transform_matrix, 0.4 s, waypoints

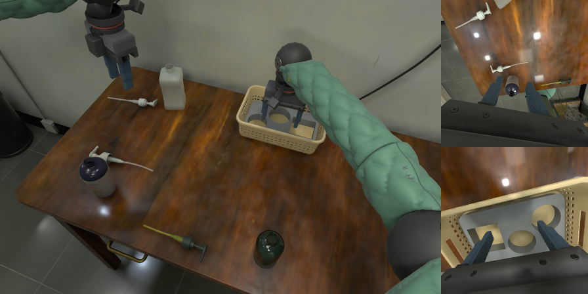R 942 145 66, -1 -1 -100, -29 96 -1, 88. L 633 421 289, -8 1 -100, -14 -99 0, 46. Base. Camera 346 -75 722, 49 36 -79, 60 -80 0
right matrix: -0.958 -0.288 -0.005 0.942 -0.288 0.958 -0.011 0.145 0.008 -0.009 -1.000 0.066; gripper: 0.088
left matrix: 0.988 -0.136 -0.077 0.633 -0.136 -0.991 0.011 0.421 -0.078 -0.001 -0.997 0.289; gripper: 0.046
base: 0.000 0.000 0.000

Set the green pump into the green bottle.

right matrix: -0.956 -0.161 -0.244 0.886 -0.156 0.987 -0.040 0.106 0.247 -0.001 -0.969 0.114; gripper: 0.084
left matrix: 0.883 -0.417 -0.216 0.600 -0.404 -0.909 0.101 0.343 -0.238 -0.002 -0.971 0.236
